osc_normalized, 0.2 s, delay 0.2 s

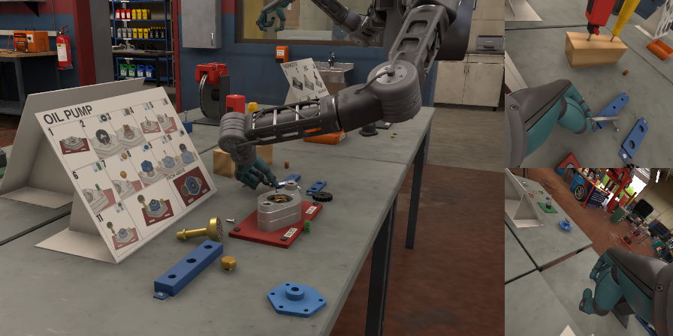R 441 -417 388, 1 -1 -100, 100 2 1, 13, tips 17 27 107, 17 67 108, 6 43 74, -10 41 66. L 415 300 24, -72 -24 -66, -59 70 40, 0, tips 15 -37 124, 16 -56 126, 7 -44 66, -10 -41 57. Base. Camera 397 1468 417, 6 -96 -29, -100 -6 1

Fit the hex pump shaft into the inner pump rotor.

[0.000, 0.000, 0.000, 0.000, 0.000, 0.000, 0.74, 0.000, 0.000, 0.000, 0.000, 0.000, 0.000, 0.000, 0.000, 0.000, 0.000, 0.000, 0.000, -0.001, -0.001, 0.040, 0.000, 0.000, 0.000, 1.00, 0.000, 0.000, 0.000, 0.000, 0.000, 0.000, 0.000, 0.000, 0.000, 0.000, -0.008, -0.006, 0.000, 0.000, 0.000]
